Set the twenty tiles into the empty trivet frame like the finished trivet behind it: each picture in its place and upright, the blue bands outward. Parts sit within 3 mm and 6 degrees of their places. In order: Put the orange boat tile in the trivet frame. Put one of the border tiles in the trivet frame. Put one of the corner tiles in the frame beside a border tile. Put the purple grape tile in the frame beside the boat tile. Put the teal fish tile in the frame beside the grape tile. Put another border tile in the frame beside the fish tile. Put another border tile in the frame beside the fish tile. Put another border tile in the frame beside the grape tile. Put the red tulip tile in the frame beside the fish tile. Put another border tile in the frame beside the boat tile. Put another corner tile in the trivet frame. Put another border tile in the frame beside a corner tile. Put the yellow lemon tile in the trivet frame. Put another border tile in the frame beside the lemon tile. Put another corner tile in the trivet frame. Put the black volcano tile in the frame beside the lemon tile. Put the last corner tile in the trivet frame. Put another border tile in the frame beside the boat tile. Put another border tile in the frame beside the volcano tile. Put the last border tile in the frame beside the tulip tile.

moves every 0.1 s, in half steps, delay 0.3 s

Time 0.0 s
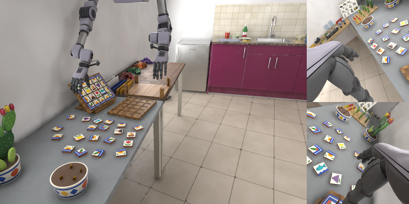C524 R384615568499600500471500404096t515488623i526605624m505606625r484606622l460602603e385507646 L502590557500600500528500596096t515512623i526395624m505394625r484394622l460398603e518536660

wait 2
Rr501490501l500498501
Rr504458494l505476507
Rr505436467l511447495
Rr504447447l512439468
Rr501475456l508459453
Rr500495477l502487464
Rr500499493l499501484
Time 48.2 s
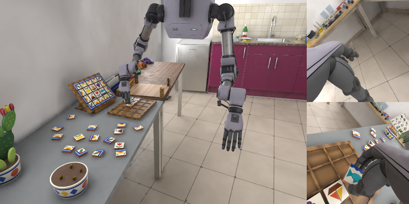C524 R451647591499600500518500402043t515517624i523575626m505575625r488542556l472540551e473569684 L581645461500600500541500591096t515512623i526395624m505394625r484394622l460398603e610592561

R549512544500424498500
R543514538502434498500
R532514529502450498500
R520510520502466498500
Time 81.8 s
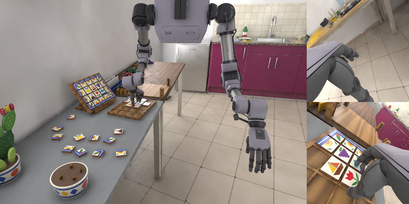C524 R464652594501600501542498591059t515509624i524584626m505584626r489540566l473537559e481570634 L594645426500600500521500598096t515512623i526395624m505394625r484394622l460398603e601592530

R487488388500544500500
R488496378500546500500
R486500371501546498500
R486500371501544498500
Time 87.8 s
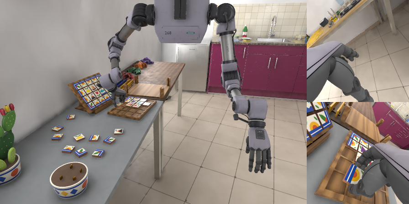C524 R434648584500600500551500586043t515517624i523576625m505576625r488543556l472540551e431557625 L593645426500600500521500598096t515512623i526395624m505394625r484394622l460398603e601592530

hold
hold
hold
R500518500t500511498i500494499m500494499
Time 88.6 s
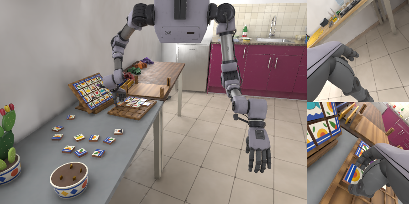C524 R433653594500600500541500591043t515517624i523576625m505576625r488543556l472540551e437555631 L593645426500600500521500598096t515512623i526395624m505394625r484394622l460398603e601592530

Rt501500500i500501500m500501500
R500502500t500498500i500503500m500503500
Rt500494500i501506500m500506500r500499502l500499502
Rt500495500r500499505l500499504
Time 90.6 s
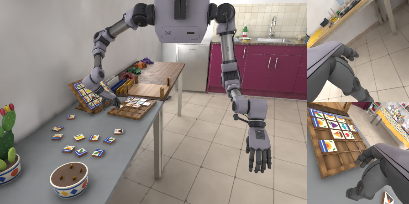C524 R424647559499600501598501518065t515507624i524587625m505587625r489540566l473538559e412545612 L593645426500600500521500598096t515512623i526395624m505394625r484394622l460398603e601592530

R474502398498582501500
R474502398498582501500
R472502396498584501500
R472500396496584501500
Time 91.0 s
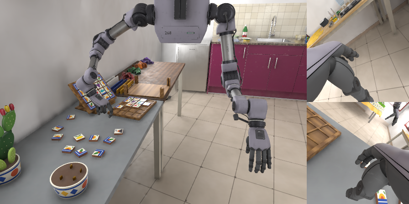C524 R418647537499600501590501456065t515507624i524587625m505587625r489540566l473538559e412549607 L593645426500600500521500598096t515512623i526395624m505394625r484394622l460398603e601592530

R474500398498582501500
R475502401498580501500
R474502396497582503500
R476504399499582504500
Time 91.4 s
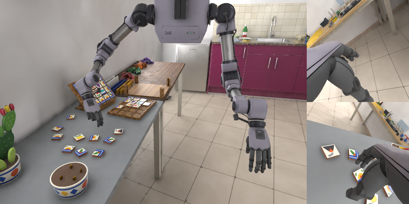C524 R412647515500600501548501412065t515507624i524587625m505587625r489540566l473538559e418560604 L593645426500600500521500598096t515512623i526395624m505394625r484394622l460398603e601592530

R474506396499586504500
R474508396499584504500
R476514403499578504500
R481520415499568502500
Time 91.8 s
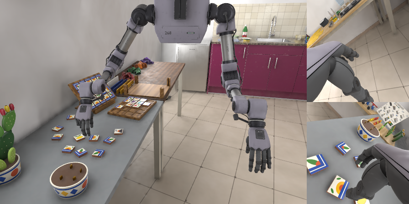C524 R406647494501600501489501401065t515507624i524587625m505587625r489540566l473538559e434579593 L593645426500600500521500598096t515512623i526395624m505394625r484394622l460398603e601592530

R488520436499552502500
R492518456501534504500
R496512478501518502500
R500504492499506502500
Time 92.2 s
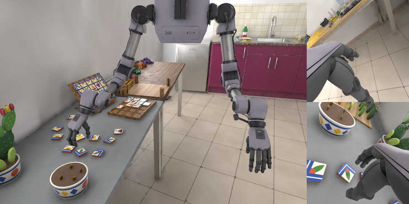C524 R401650474501600500439501421065t515507624i524587625m505587625r489540566l473538559e450589569 L594645426500600500521500598096t515512623i526395624m505394625r484394622l460398603e601592530

hold
hold
R502530499t500502500i500498500m500498500
R502556499500498500500t500503500i500499500m500499500
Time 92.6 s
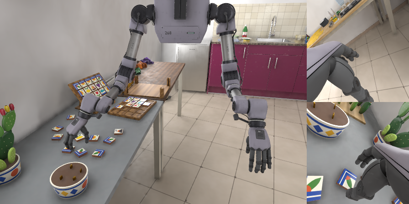C524 R400652470500600500430500429065t515507624i524587625m505587625r489540566l473538559e454589559 L593645426500600500521500598096t515512623i526395624m505394625r484394622l460398603e601592530

R502550499t500508500i500496500m500496500r500500499l500500499
R500528500t500502500i500498500m500498500r500500501l500499500
R500514500t500504500i499495500m500494500
R500506500t500505500i499493500m500492500r500500501l500500501
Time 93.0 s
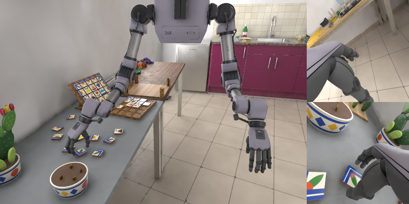C524 R401660470500600500430500428062t515508624i524586625m505586625r489540566l473538559e455589557 L594645426500600500521500598096t515512623i526395624m505394625r484394622l460398603e601592530

Rt500509500i499490500m500490500
Rt500511500i499489500m500489500
Rt500510500i500495500m500495500
Rt500503499i500499499m500499499l500500499
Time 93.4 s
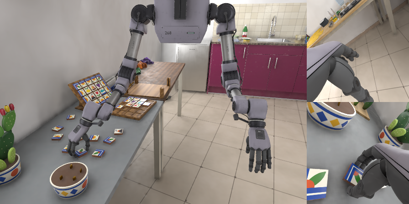C524 R401663470500600500430500428050t515514625i523579625m505579625r489540566l473537560e455589555 L593645426500600500521500598096t515512623i526395624m505394625r484394622l460398603e601592530

R499500502t501509498i500497499m500497498r500500497l500500498
R499486502t501514497i500494499m500494498l500500497
R499468502r500500497
R500458506501502498500t501515498i499492499m500492498r500500497l500500498
R505456518501506498500i499491499m500491498r500500497l500500498
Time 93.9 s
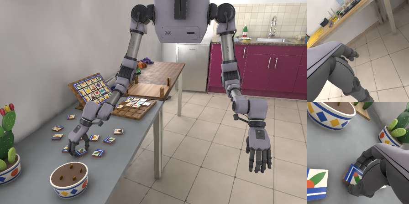C524 R400663470500600500430500428045t515516624i523576625m505576625r489540566l473538559e455589555 L594645426500600500521500598096t515512623i526395624m505394625r484394622l460398603e601592530

R510450543500514500500l500500498
R517450570500522500500m500492498r500500497l500500498
R523466599500532500500
R528488619500538500500r500501497l500501498
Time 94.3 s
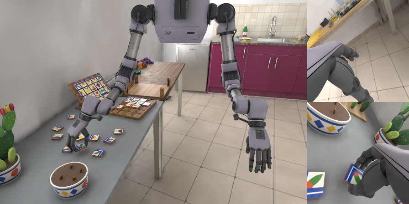C524 R401654472500600500429500430043t515517624i523575625m505575625r489540562l473538556e455590561 L593645426500600500521500598096t515512623i526395624m505394625r484394622l460398603e601592530

R532500626501540498500
R531502628501540498500
R531502630500540500500r500501498l500501498
R531502628502540501500
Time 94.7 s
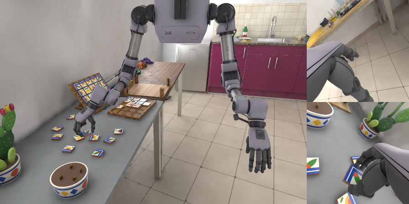C524 R406647492500600500415500448043t515516624i523575626m505574625r489540559l473538554e457591581 L593645426500600500521500598096t515512623i526395624m505394625r484394622l460398603e601592530

R533502629502542499500
R532502630501542498500
R531504630500542500500
R531504630502542501500
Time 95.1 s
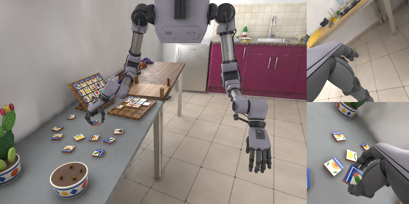C524 R413647520500600500403500475043t515516624i523575626m505574625r488542556l472539552e462587604 L593645426500600500521500598096t515512623i526395624m505394625r484394622l460398603e601592530

R532504626502540499500
R531506628501540498500
R528512617500536500500
R526514604502532501500
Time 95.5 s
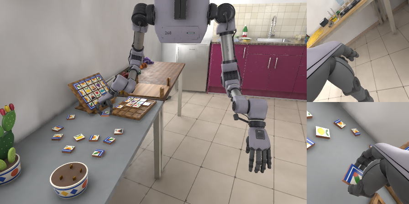C524 R420647549500600500400500507043t515516624i523575626m505574625r488542556l472539551e468578623 L594645426500600500521500598096t515512623i526395624m505394625r484394622l460398603e601592530

R519516577502526501500
R511514549500516500500
R505508524501508498500
hold
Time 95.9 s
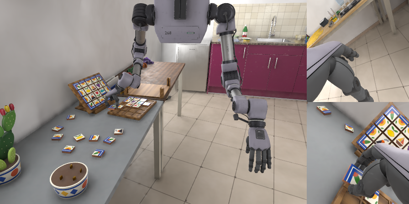C524 R426649574500600500406500534043t515516624i523575626m505574625r488542556l472539551e473566637 L594645426500600500521500598096t515512623i526395624m505394625r484394622l460398603e601592530

hold
hold
R498516499500498500500t501512498i500495499m500495499r500501500l500501500
R496532499499496502500t500504500i500498500m500498500
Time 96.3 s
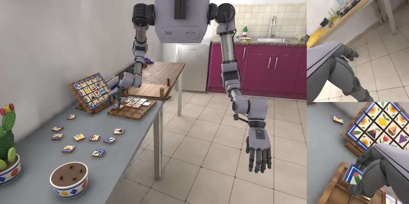C524 R428651581500600500409500541043t515516624i523575626m505574625r488542556l472539551e474564639 L594645426500600500521500598096t515512623i526395624m505394625r484394622l460398603e601592530

R497530497t500499500i500501500m500501500r500499500l500499500
R499518498r500499500l500499500
R500508500
R499504502t501500500i500501500m500501500
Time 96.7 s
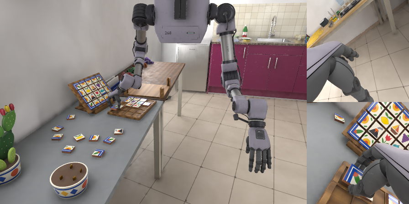C524 R427654581500600500408500540044t515516624i523575626m505575626r488543556l472540551e475565638 L593645426500600500521500598096t515512623i526395624m505394625r484394622l460398603e601592530

R500502500t500498500i500503500m500503500
Rt500494500i501507500m500507500r500499502l500500502
Rt500495500r500499505l500499505
Rt500497500r500498506
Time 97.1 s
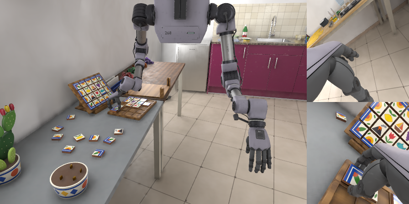C524 R427657581500600500408500540047t515514624i523576626m505576625r488542556l473539551e475567636 L593645426500600500521500598096t515512623i526395624m505394625r484394622l460398603e601592530

R500498500r500499506l500499505
R500484500t500501500r500500505l500499504
R498468499502500499500t500499500i500502500m500502500r500500504
R490464493t500497500i500504500m500504500
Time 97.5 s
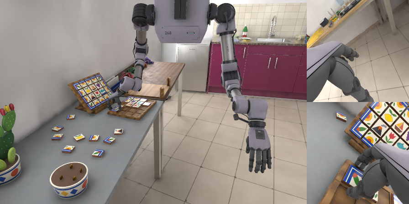C524 R427657581500600500408500540058t515510625i524583626m505583625r489540560l473538555e475567636 L593645426500600500521500598096t515512623i526395624m505394625r484394622l460398603e601592530

R478466483500502500500
R454470466500506500500
R432472449500510500500
R412480437500516500500
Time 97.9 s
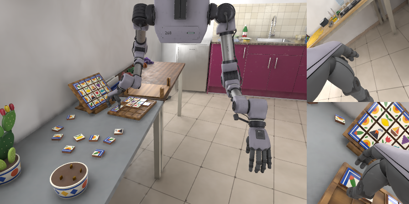C524 R426652580500600501408500540061t515509625i524585626m505585625r489540565l473537559e473565638 L594645426500600500521500598096t515512623i526395624m505394625r484394622l460398603e601592530

R402490436500524500500
R394494442502536501500
R386496448502550501500
R379498464499562502500
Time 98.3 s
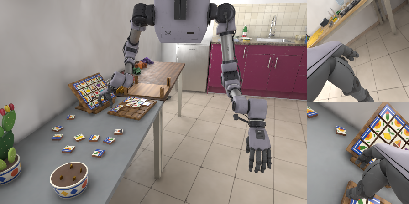C524 R412646570500600500412500547065t515507624i524587626m505587625r489540566l473537559e454566631 L593645426500600500521500598096t515512623i526395624m505394625r484394622l460398603e601592530

R379502485499566502500
R381508507502562501500
R384514520502556501500
R394522527500544500500
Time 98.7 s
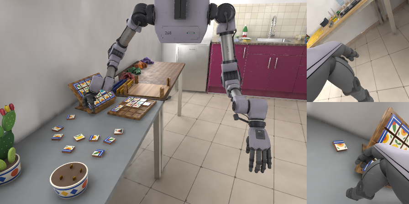C524 R388646559500600500434500575065t515507624i524587626m505587625r489540566l473537559e431568612 L593645426500600500521500598096t515512623i526395624m505394625r484394622l460398603e601592530

R410528528500532500500
R441524522499520502500
R467520513501510502500
R487514509502504501500
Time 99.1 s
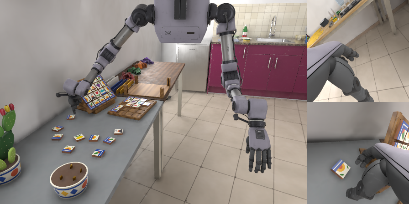C524 R362649562501600500471500596065t515507624i524587626m505587625r489540566l473537559e421568594 L593645426500600500521500598096t515512623i526395624m505394625r484394622l460398603e601592530

hold
hold
R500500500
R500504500t500502500i500499500m500498500
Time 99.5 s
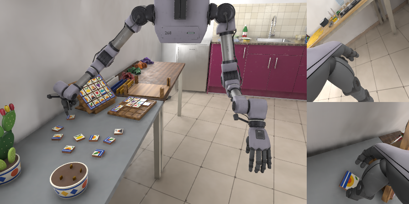C524 R353653566501600500482500598065t515507624i524587626m505587625r489540566l473537559e420570582 L594645426500600500521500598096t515512623i526395624m505394625r484394622l460398603e601592530

R498528499499498502500t500501500i500501500m500499500
R499552498t500506500i500498500m500497500r500500499l500501499
R503548497t500501500i500499500m500499500r500500501l500501500
R503528497t500504500i500496500m500495500
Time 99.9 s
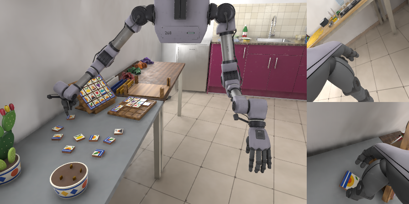C524 R353653566500600500482500598065t515507624i524587626m505587625r489540566l473537559e421571582 L593645426500600500521500598096t515512623i526395624m505394625r484394622l460398603e601592530

R500514500t500505500i499493500m500493500r500500501l500500501
R500508500t500509500i499490500m500490500
Rt500511500i499489500m500489500
Rt500510500i499489500m500495500
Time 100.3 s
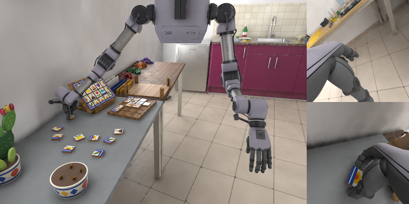C524 R353662566500600500481500598059t515510625i524585626m505584626r489540566l473538559e424574571 L594645426500600500521500598096t515512623i526395624m505394625r484394622l460398603e601592530

Rt501500500i500499500m500499500
Rt501506499i500498499m500497499r500501499l500500499
R500498500t501512498i500496499m500494498r500500497l500500497
R500484500t501515497i500493498m500493497
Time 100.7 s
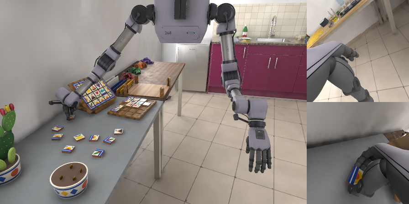C524 R353663566500600500481500598044t515516625i523576626m505576626r489540566l473538560e424574570 L593645426500600500521500598096t515512623i526395624m505394625r484394622l460398603e601592530

R500470500m500493498r500500497
R502464501501496498500t501515497i499491499m500491498r500500497l500500498
R509464498501494498500r500500497l500500498
R525454493498490499500r500500497l500500498
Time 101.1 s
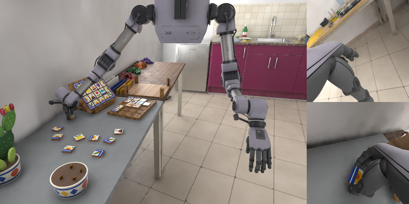C524 R353661565499600500481500598044t515517625i523576626m505575625r489540564l473538557e424574572 L594645426500600500521500598096t515512623i526395624m505394625r484394622l460398603e601592530

R543446488498484499500r500500497l500500498
R577456485501470498500
R608476480501458498500r500501497l500501498
R625490480501454498500
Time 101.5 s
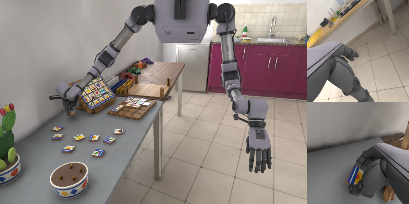C524 R355653565499600500477500597043t515517624i523575626m505575625r489540561l473538555e421570586 L594645426500600500521500598096t515512623i526395624m505394625r484394622l460398603e601592530

R627496487499454498500
R628500496498456499500r500501499l500501498
R627502506500458500500
R627504516501462498500
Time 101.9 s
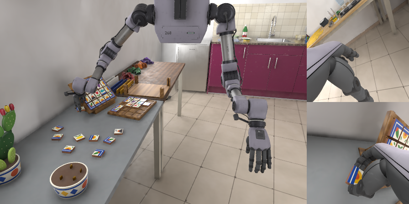C524 R377646561500600501451499587043t515517624i523575626m505575625r488541557l473539553e424566606 L594645426500600500521500598096t515512623i526395624m505394625r484394622l460398603e601592530

R624506526499464498500r500501499l500501499
R621510536498466499500
R617512541500470500500
R607516542500474500500
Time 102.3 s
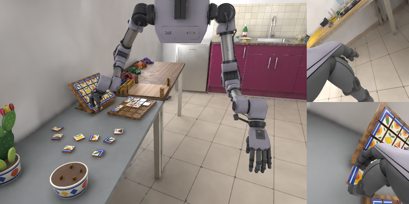C524 R404645562500600500426500567043t515517624i523575626m505575625r488542556l472540551e445572620 L594645426500600500521500598096t515512623i526395624m505394625r484394622l460398603e601592530

R588518541500480500500
R565518534500484500500
R544514521498490499500
R520508510498496499500
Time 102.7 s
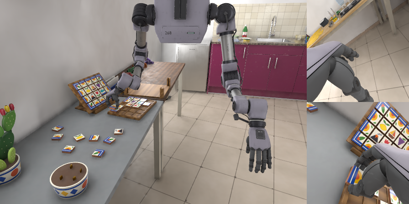C524 R430648570500600500412500548043t515517624i523575626m505575625r488543555l472540550e478573631 L594645426500600500521500598096t515512623i526395624m505394625r484394622l460398603e601592530

R505502504
R500500500
hold
R501504498502500501500t500512499i500494499m500494499
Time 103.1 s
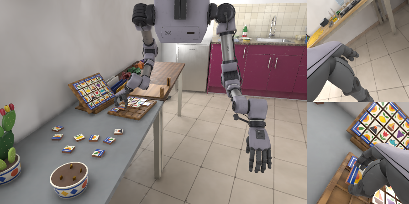C524 R440651575500600500409500541043t515517624i523575626m505575625r488543555l472540550e492569634 L594645426500600500521500598096t515512623i526395624m505394625r484394622l460398603e601592530

R497514491505500512500t500504500i500498500m500498500
R495526482508500521500t500499500i500501500m500501500
R501526484508500515500
R500518494t500501500m500499500
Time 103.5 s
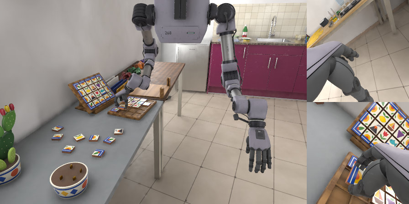C524 R440651575500600500409499541043t515517624i523575626m505575626r488543555l472540550e493569633 L594645426500600500521500598096t515512623i526395624m505394625r484394622l460398603e601592530

R498508501t500501500m500499500
R499504502t500498500i500503500m500503500r500499502l500499501
Rt500494500i501507500m500507500r500499503l500499503
Rt501493500i501507500m500508500r500499505l501498505
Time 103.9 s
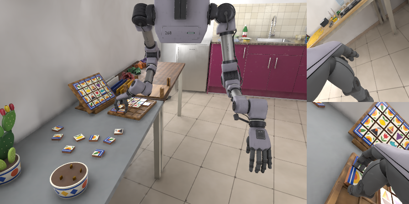C524 R440656573490599505409488540046t515515624i523576626m505576626r488543555l472540550e496574627 L594645426500600500521500598096t515512623i526395624m505394625r484394622l460398603e601592530

Rt501496500i501507500r500499505l501498505
Rt501500500i500502500r500499506l500499505
R498498499498498499500t500501500r500499505l500499504
R498484501493500489500r500499504l500500503
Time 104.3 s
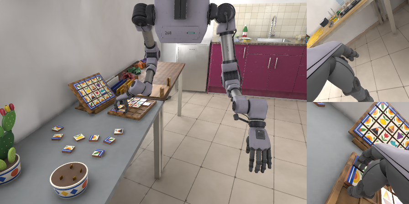C524 R440657573490599505409488540055t515511625i524581626m505580626r488541558l473539553e496574627 L594645426500600500521500598096t515512623i526395624m505394625r484394622l460398603e601592530

R495470503489500480500t500499500i500502500m500502500
R497466503492500485500t500497500i500504500m500504500
R500472500
R502484499501500498500
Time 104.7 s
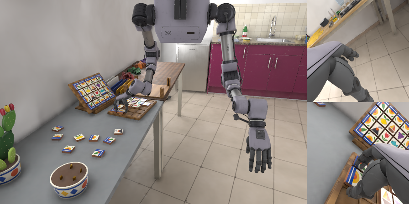C524 R439655573493600503409492540058t515510625i524583626m505583626r489540565l473537559e494573629 L594645426500600500521500598096t515512623i526395624m505394625r484394622l460398603e601592530

hold
hold
R500500500
R496500499t500502500m500498500
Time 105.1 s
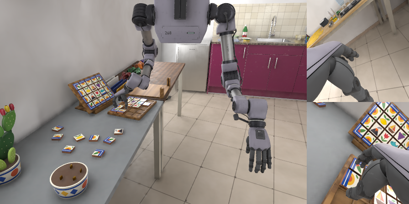C524 R439649573500600499409500540065t515507625i524587626m505587626r489540566l473538559e492570633 L594645426500600500521500598096t515512623i526395624m505394625r484394622l460398603e601592530

R479504494t500503500i500497500m500496500
R458508488501500502500
R451510483507500512500i500497500
R455512485510500522500t500503500i500500499m500498499
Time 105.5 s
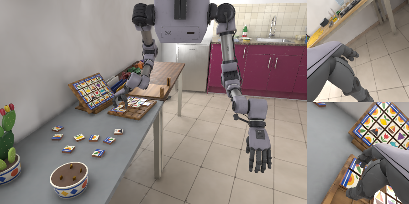C524 R439649573500600500408500540065t515507625i524587626m505587626r489540566l473538559e491570633 L594645426500600500521500598096t515512623i526395624m505394625r484394622l460398603e601592530

R476516489506500516500t500508500i500498500m500496499r500501498l500500499
R493518496t499500500i500501500m500500499r500500501l500500501
R501514504t500498500i500499500m500501500r500500501
R503506505l500500501
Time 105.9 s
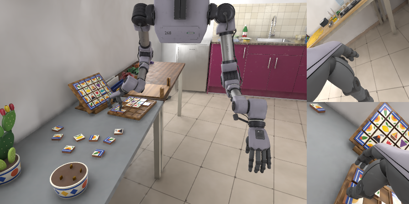C524 R429652570491600504409491540058t515510625i524584626m505583626r489540566l473538559e483574629 L593645426500600500521500598096t515512623i526395624m505394625r484394622l460398603e601592530

R503502505t500498500
R502502507
R504500507
R504500507
